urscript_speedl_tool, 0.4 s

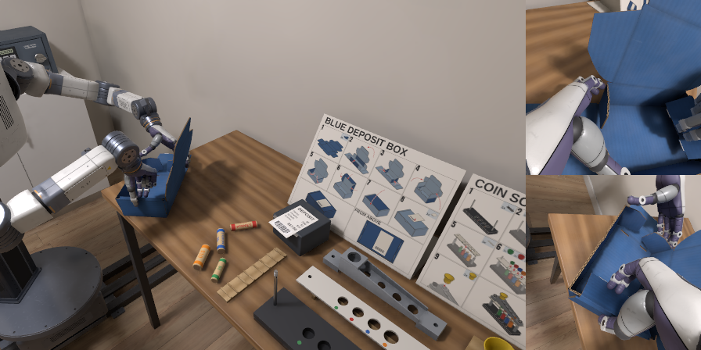R -374 716 884, -2 98 -20, 7 20 98, 40, tips 15 20 124, 23 74 125, 6 75 124, -10 43 56, -22 42 51. L -345 714 1071, -12 58 -81, -97 -23 -2, 96, tips 15 34 110, 21 -128 108, 4 -128 110, -13 -128 107, -29 -120 90. Base. Camera 1553, 0 58 81, 100 0 0

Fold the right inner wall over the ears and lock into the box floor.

speedl(in_tool([0.000, 0.000, 0.000, -0.02, -0.01, 0.00]), a=5) # right
rq_move(190) # right
set_thumb([0.000, 0.000, 0.000]) # right
set_index([0.000, 0.000, 0.000]) # right
set_middle([0.000, 0.000, 0.000]) # right
set_ring([0.000, 0.000, 0.000]) # right
set_little([0.000, 0.000, 0.000]) # right
speedl(in_tool([-0.015, 0.010, -0.003, -0.21, 0.02, 0.18]), a=5) # left
rq_move(0) # left
set_thumb([0.000, 0.000, 0.000]) # left
set_index([0.000, 0.005, 0.005]) # left
set_middle([0.000, 0.000, 0.000]) # left
set_ring([0.000, 0.000, 0.000]) # left
set_little([-0.001, -0.004, -0.007]) # left
set_base([0.000, 0.000, 0.000])
